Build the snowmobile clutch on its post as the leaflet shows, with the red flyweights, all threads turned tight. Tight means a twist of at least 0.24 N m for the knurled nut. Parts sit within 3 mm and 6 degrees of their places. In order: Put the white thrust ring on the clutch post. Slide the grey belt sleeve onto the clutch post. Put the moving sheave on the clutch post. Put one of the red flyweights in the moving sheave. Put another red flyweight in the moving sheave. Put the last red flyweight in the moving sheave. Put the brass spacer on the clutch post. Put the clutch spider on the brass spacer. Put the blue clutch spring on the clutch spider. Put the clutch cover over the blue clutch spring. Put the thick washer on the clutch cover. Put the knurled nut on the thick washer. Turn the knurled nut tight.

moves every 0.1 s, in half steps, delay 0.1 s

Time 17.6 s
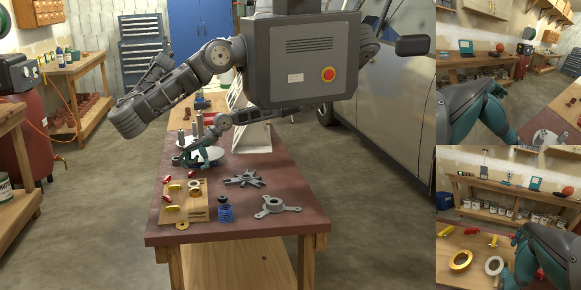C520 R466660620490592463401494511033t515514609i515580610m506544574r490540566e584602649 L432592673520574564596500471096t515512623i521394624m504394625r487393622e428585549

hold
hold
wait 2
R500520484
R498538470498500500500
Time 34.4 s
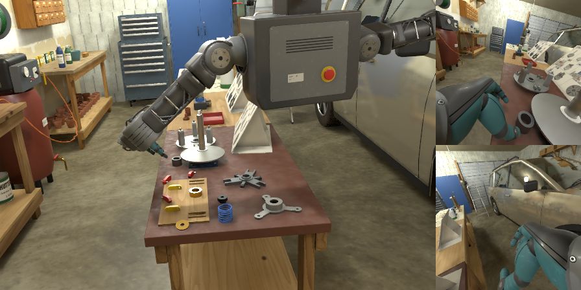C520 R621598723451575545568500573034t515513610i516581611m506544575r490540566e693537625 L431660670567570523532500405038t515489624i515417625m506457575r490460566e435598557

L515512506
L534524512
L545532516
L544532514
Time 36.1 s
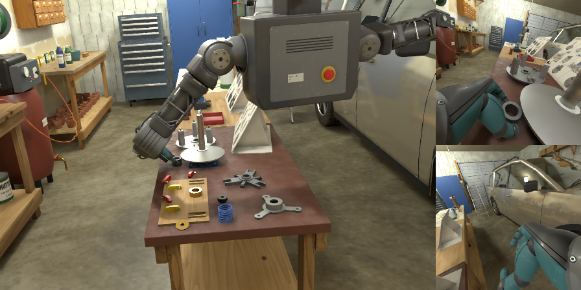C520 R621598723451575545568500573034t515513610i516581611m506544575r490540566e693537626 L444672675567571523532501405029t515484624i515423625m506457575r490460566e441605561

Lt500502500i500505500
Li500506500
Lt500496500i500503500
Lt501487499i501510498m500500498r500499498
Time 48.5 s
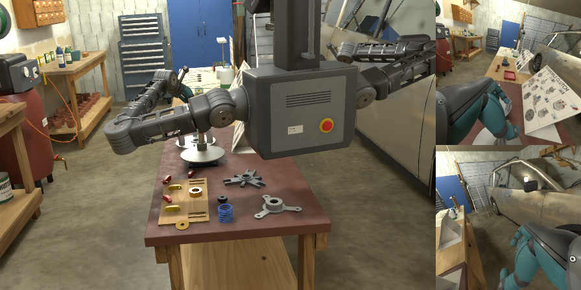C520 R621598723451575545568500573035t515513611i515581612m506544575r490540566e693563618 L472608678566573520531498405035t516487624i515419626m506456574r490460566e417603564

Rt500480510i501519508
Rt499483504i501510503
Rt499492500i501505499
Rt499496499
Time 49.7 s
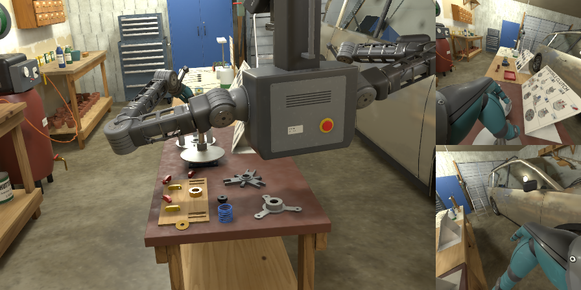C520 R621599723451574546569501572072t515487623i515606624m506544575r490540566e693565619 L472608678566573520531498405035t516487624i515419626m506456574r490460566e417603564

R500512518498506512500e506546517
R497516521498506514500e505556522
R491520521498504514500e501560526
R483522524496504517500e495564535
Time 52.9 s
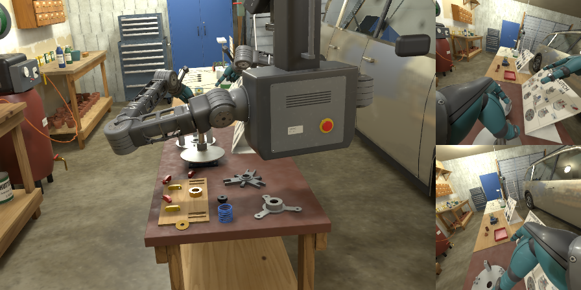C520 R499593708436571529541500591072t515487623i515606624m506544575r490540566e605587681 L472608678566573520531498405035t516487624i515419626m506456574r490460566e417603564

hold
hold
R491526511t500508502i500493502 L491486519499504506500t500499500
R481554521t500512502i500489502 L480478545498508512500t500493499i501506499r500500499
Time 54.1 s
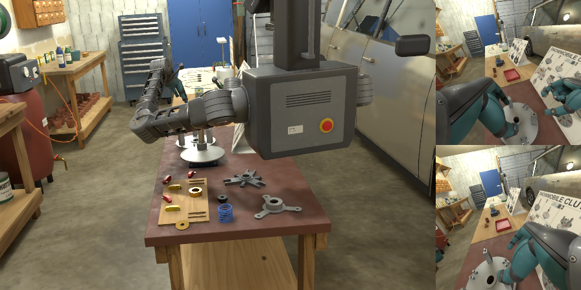C520 R485628721436571529541500591033t516513625i515579625m506544574r490540566e597602678 L456614715537593501504500400028t515483624i515423625m506456574r490460567e429610607

R473570524m500500501r500500501e472522486 L465580583504520532500r500500499
R482550517i500497500m499500500r499500500 L467582581504520532500
R491526509t500507499i500492499m500500498r500500497 L466582579504520532500
Rt500502500i500501500m500501500r500500499 L468586575504518532500
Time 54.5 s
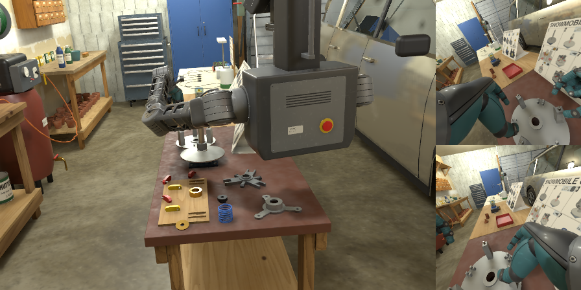C520 R480641725436571530542500591029t515516625i515575625m506543574r490540566e591607675 L448629732515599499488501401028t515483624i515423625m506456574r490460566e438608621

Ri500503500m500500501 L473598558503514524500
Rr500500501 L483606537502510516500
Rr500500501 L490596515
Rt500499500 L495574505503500504500
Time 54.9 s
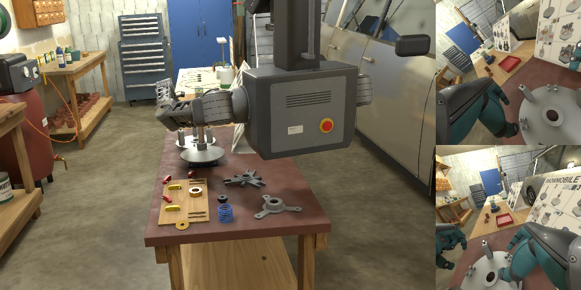C520 R480642725436571530542500591028t515518625i515577625m506543574r490540566e590607674 L444648743501600499478499402028t515483624i515423625m506456574r490460566e449607631

L496540501
hold
hold
hold
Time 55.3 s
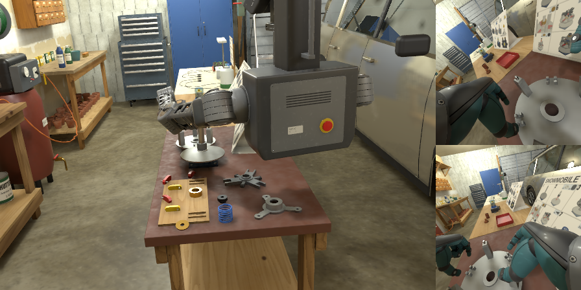C520 R480642725436571530542500591028t515517625i515577625m506543575r490540566e590607674 L443655743500600500478500402028t515483624i515423625m506456574r490460566e451610631

hold
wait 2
R500520500 L500520500500502502500
R500540498500498500500 L500538502
R499552496 L502550502
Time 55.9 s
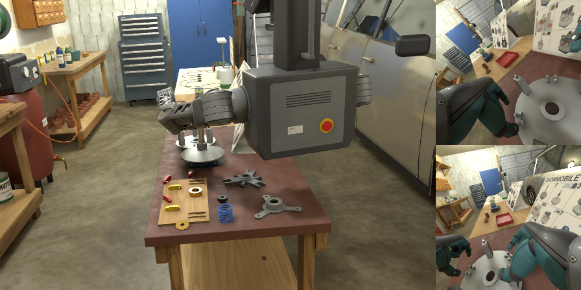C520 R480644725436571529541500591028t515517625i515577625m506543575r490540566e590608674 L443658743499600500478500403028t515483624i515423625m506456574r490460566e451610631

R502548498 L502546502
R500540500e497512494 L500538500
R500528500 L498528500500500502500
R498514500 L500516500
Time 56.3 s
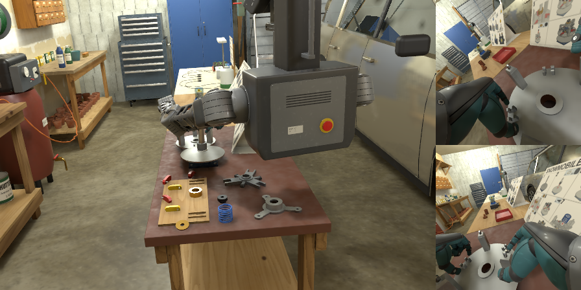C520 R480653725435571529541500591028t515517625i515577625m506543575r490540566e590612673 L443666743499600500477500403028t515483624i515423625m506456574r490460566e453613632

hold
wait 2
Rt500506500i500496500 Lt500495500i500505500
hold
Rt500505500i500495500 Li500505500
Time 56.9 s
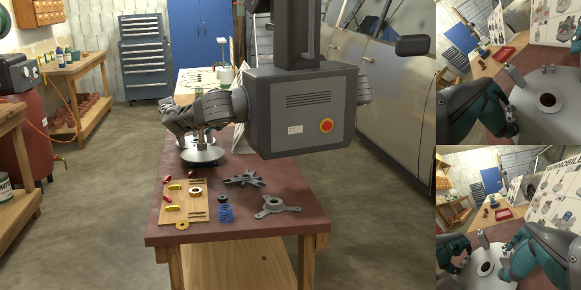C520 R480654725435571529541500591028t515517625i515577625m506543575r490540566e590613672 L443667743499600501477500403028t515483624i515423625m506456574r490460566e454613632

Rt500505500i500496500 Lt500496500i500505500
Rt500504500i500496500 Li500505500
Rt500504500i500496500 Lt500496500i500506500
Rt499505500i499496500 Lt500496500i500506500
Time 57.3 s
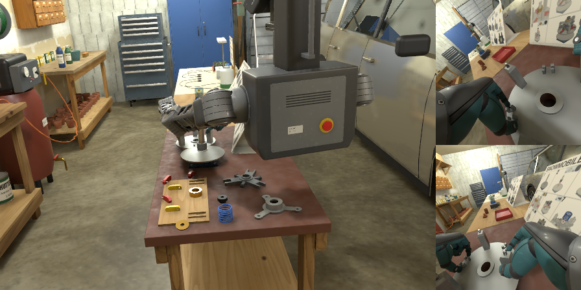C520 R480654725435571529541500591017t515525625i516571625m506543574r490540566e590613672 L443667743499600501477500403020t515478624i515429626m507456574r490460566e454613632

Rt499505500i499496500 Lt500496500i501506500
Rt500505500i500495500 L500504498t500501500i501507500
Rt500500499i500495500 Li501507500
Ri500495500 Lt500494499i500506498
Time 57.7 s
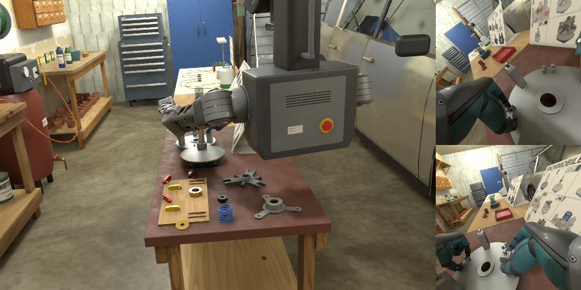C520 R480654725435571529541500591010t515529625i515566625m506543574r490540566e590613672 L443667743499600501477501403016t515476624i515434626m507456574r490460566e454613632

Rt500506499i500496499 Lt501483496i502513495m500500498r500500498
Rt502517496i502488496m500500497r500500498 Lt503474493i504521492m500500497r500500497
Rt503525492i504480492r500500497 Lt504475492i504522491m500500497r500500497
Rt503525491i504478491m500500497r500500497 Li504523491m500500497r500500497
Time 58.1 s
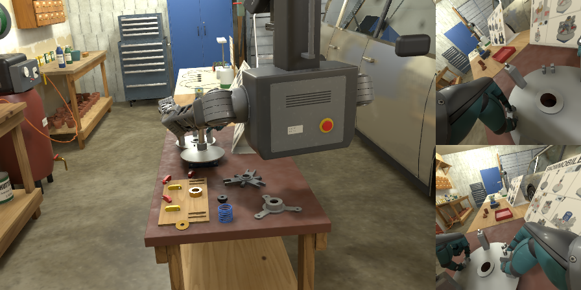C520 R480654725435571529541500591008t515531624i515563625m506543574r490540566e590613672 L443667744499600501477501403012t514473624i516437625m507456572r490460564e454613632

R502500500i503477491m500500497r500500497 Lm500500497r500500497
Ri503477491m500500497r500500497 Lm500500497r500500497
Rm500500497r500500497 Li501524491m500500497r500499497
Rm500500497r500501497
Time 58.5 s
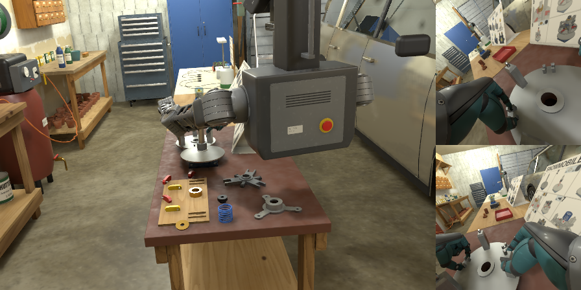C520 R480654725435571529541500591006t515532624i515563625m506544570r490540561e590613672 L443667743499600501478501403011t516472624i519437626m507456568r490460560e454613632

Lm500500497r500499498
Rm500500497r500501497
hold
R504502499m500500497r500501498 Lt505477493m500499498r500499499
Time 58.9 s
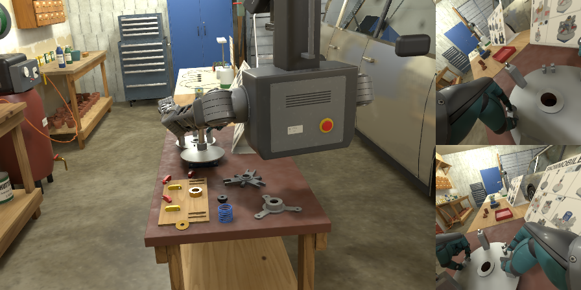C520 R480654725435571529541500591007t515532624i515563625m506544566r490541557e590613672 L443667743499600501477501403011t515473624i518437626m507456565r490459557e454613632

hold
hold
R504490497m500501499r500501500 L504492497
R504478497 L504482497
R502466500 L502470500
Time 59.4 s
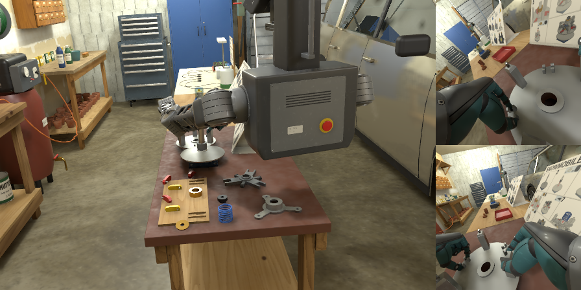C520 R480654725436571529541500591007t514532624i515563625m506544563r490543556e590613672 L443667743499600500477500403012t516473624i518437626m507455563r490458556e454613632

R497460504500500500500 L499458506
R495464507 L495464509
L497476506
Lt505476492i501522491r500499499
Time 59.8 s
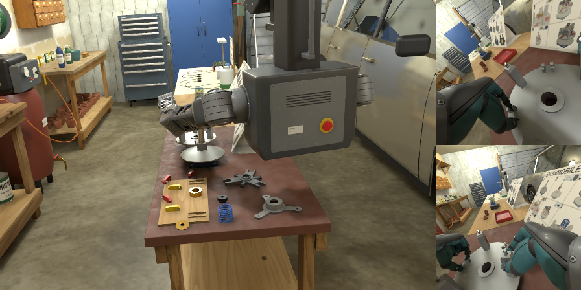C520 R480648725436571529541500591007t514532624i515563625m506545563r490543556e590611673 L443662743498600500477500403012t516474624i518438626m507455563r490458556e452612632

hold
hold
hold
R496494503
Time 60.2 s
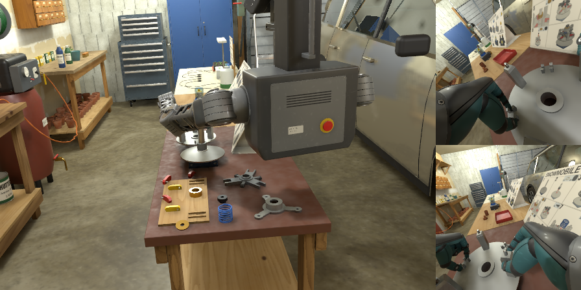C520 R480648725436571529541500591007t513532624i515563625m506545563r490543556e590610673 L444661743499600500477500403013t516474624i516438625m507455563r490457555e452612632

R495494505
R495492505
hold
Rt506524491
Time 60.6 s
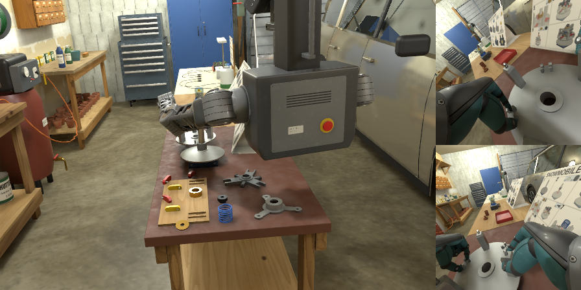C520 R480648725436571529541500591007t513532624i515563625m506545563r490543556e590610673 L443662743499600500477500403013t515474624i515438625m507455563r490457555e452612632

L501494504
hold
R498494502 L499492504
R498488502e500486502 L499486504e496486501
R498480502e500478502 L499478504e496478501
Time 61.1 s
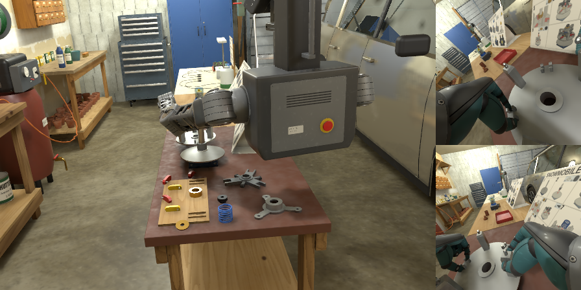C520 R480648725436571529541500591007t513532624i515563625m506545563r490543556e590610673 L443662743499600500477500403013t515474624i515438625m507455563r490457555e452612632

R496472503e500472502 L499470504e498472500
R496468503e500470500 L498464502e500470500
R498460502e500462500 L500458502e500462500
R498452502e502456500 L501452504e500454500
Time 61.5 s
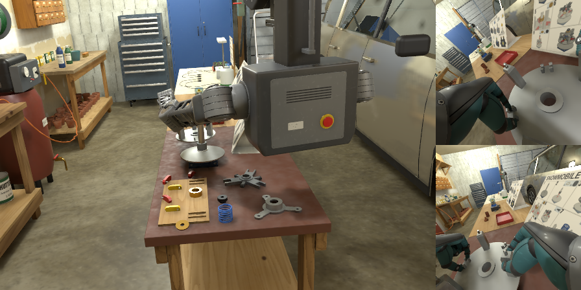C520 R480644725436571529541500591007t513532624i515563625m506545563r490543556e590605673 L443657743499600500477500403013t515474624i515438625m507455563r490457555e452607632

R499446504e502452502 L499444504e498450500
R499440504e502450502 L499438504e498450500
R498440502t507524491e502450502 L498438502e498450500
R498444502e500450502 L500444502e500450500
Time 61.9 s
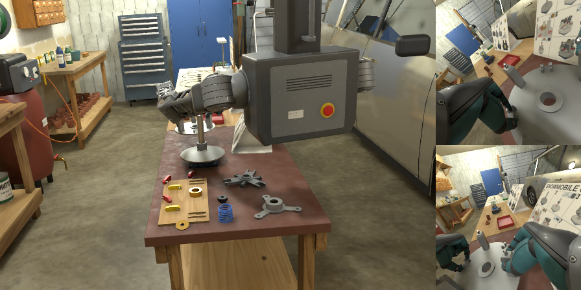C520 R480634725436571529541500591007t513532624i515563625m506545563r490543556e590596674 L443647743499600501477500403013t515474624i515438625m507455563r490457555e452597632

R498448502e500452500 L500446502e500450500
R498446502e500450502 L499446504t507475492i503521492e500450502
R498450502e500454500 L499448504e500452502
R498448502e500452500 L499446504e500452500
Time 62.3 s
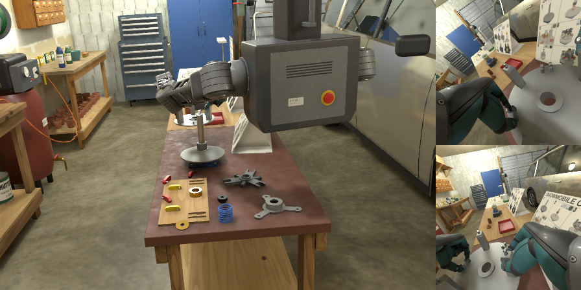C520 R480624725436571529541500591007t514532624i515563625m506545563r490543556e590586674 L443638743499600500477500403013t515474624i515438625m507455563r490457555e451588632

R498448502e500452500 L500446502e498452500
R498448502e500452500 L500448502e500452500
R498450502e500452500 L499448504e500452500
R498448502e500452500 L499446504e500452500
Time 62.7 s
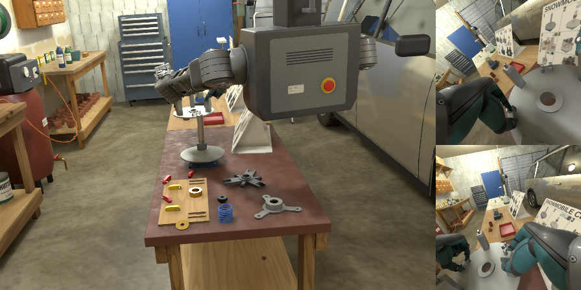C520 R480613725436571529541500591007t514532624i515563625m506545563r490543556e590576674 L443627743499600500477500403013t515474624i515438625m507455563r490457555e451578632

R498450502e500454500 L499446504e498452500
R498452502e500456500 L498450502e498454500
R498452502e500454500 L498450502e500454500
R498450502e500452500 L500450502e500454500
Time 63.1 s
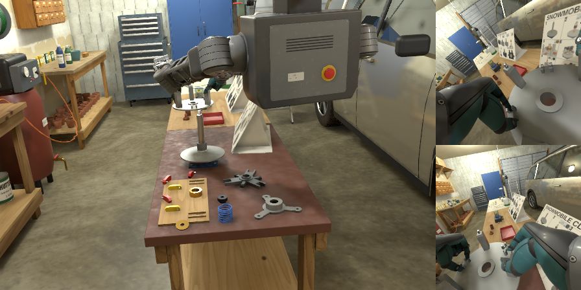C520 R480604725436571529541500591007t514532624i515563625m506545563r490543556e590567674 L443618743499600500477500403013t515474624i515438625m507455563r490457555e451569632

R498448502e500452500 L501446504e500452500
R498448502e500452500 L499446504e500452500
R498450502e500454500 L499448504e500452500
R498450502e500454500 L498448502e498454500
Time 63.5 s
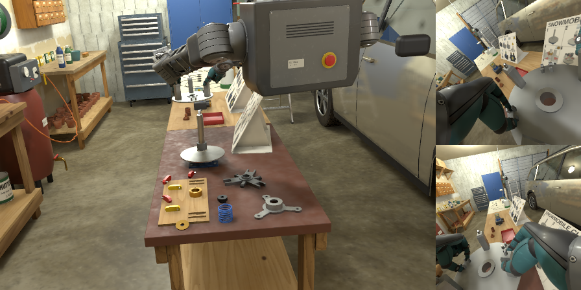C520 R480595725436571529541500591007t514532624i515563625m506545563r490543556e590557674 L443608743499600500477500403013t515474624i515438625m507455563r490457555e452559632

R498448500e500454500 L498446502e498454500
R498450500e500454500 L498448502e500454500
R498452502e500454500 L501450504e500452500
R498450502e500452502 L500448502e500452500
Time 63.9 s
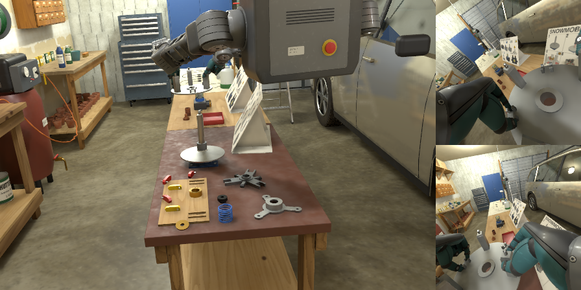C520 R480585725436571529541500591007t514532624i515563625m506545563r490543556e590548674 L443599743499600500477500403013t515474624i515438625m507455563r490457555e452550632

R498450502e500452502 L498446502t508475491e500452500
R498448502e500452502 L499446504e500452500
R498452502e500456500 L501450504e500454500
R498450502e500454500 L501448504e498454500
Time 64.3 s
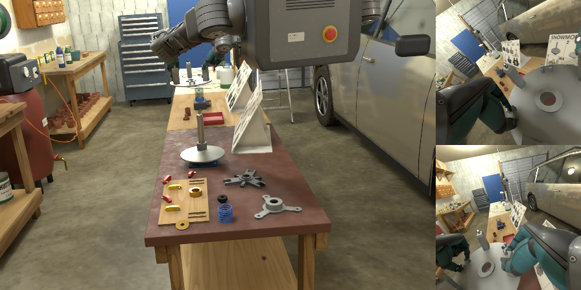C520 R480576725436571529541500591007t514532624i515563625m506545563r490543556e590538674 L443590743499600500477500403013t515474624i515438625m507455563r490457555e452540632

R498452502e500456500 L500450502e498456500
R498452502e500456500 L498450502e500456500
R498450500t508524491e500454500 L500448502e500454500
R498452500e500454500 L500450502e500452500
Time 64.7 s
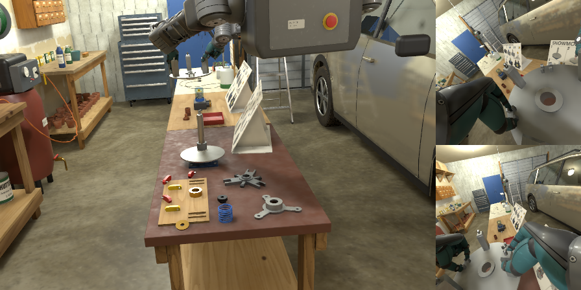C520 R480567725436571529541500591007t514532624i515563625m506545563r490543556e590530674 L443581743499600500477500403012t515473624i515437625m507455563r490457555e451532632

R498456502e500454500 L499454504e500452502
R498464502e500458500 L498462502e502456502
R498470502e500468500 L500468502e502468502
R498478500e498482498 L500476502e500482500
